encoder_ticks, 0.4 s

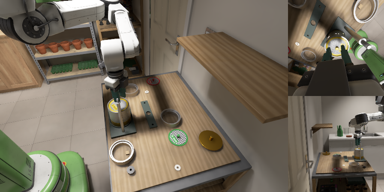R joints -33 89 106 133 -78 -79 -47, 574 -137 187, 0 0 -100, -81 -59 0, 32. Torso joints 547. Base. Camera 468 -651 658, 30 68 -67, 91 -42 -2
1668,3064,3255,3558,1159,1154,1518,32,547,0,0,2048

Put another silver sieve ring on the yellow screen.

1800,3057,3235,3375,1112,1162,1755,32,551,0,0,2048
